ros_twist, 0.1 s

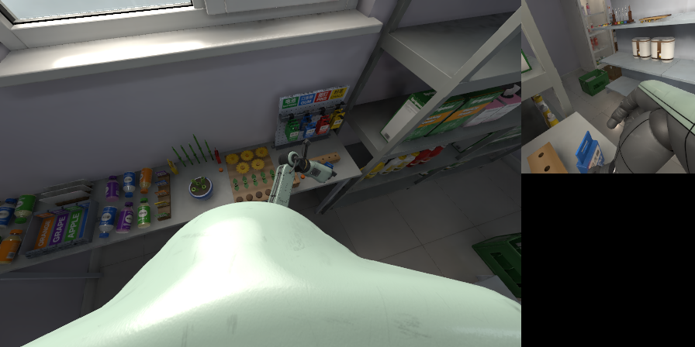R 510 -404 925, 46 -56 -69, -77 -64 0, 42, tips 19 14 149, 20 98 150, 7 52 89, -13 48 80. Base. Camera 96 -9 1679, 50 -7 -87, -14 -99 0

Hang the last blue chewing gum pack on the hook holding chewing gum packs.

twist: {linear: {x: 0.044, y: -0.059, z: -0.075}, angular: {x: 0.00, y: -0.01, z: 0.04}}
gripper: {position: 0.042}
thumb: {thumb_x: 0.000, thumb_y: 0.000, thumb_z: 0.000}
index: {index_x: 0.000, index_y: 0.000, index_z: 0.000}
middle: {middle_x: 0.000, middle_y: 0.000, middle_z: 0.000}
ring: {ring_x: 0.000, ring_y: 0.000, ring_z: 0.000}
cmd_vel: {linear: {x: 0.000, y: 0.000}, angular: {z: 0.00}}
